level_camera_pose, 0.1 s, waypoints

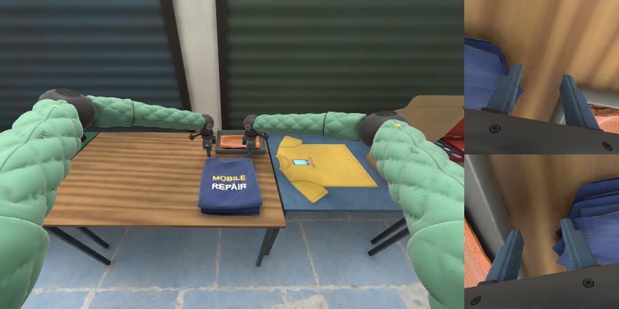R 102 655 744, 0 100 5, 2 5 -100, 44. L -136 652 747, 0 100 5, -3 -5 100, 44. Base. Head 0 41. Camera 1516, 0 67 74, 100 0 0
R525664436500600505502505400044 L466663437500600505497495600044 B500500500 E500500

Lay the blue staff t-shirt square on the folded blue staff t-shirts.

R526660438499600504502504400044 L465659439500600505497496600044
